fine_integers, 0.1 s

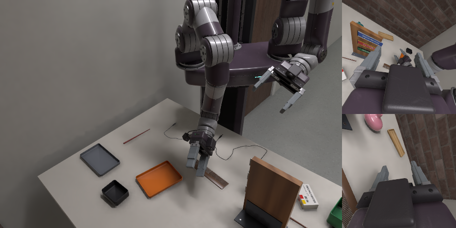R 451 -216 125, 86 -34 -37, 19 -45 87, 64. L 397 17 361, 56 -75 -33, -65 -66 39, 94. Base. Camera 1048 -276 816, -80 -1 -60, 3 100 -6
45117,-21591,12529,19104,8484,9954,6413,39673,1706,36075,20382,-5286,11599,9400,0,0,0

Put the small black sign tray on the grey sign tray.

43971,-26487,11624,21455,5868,9549,8964,39671,1679,36079,20390,-5289,11614,9400,-4,1,0
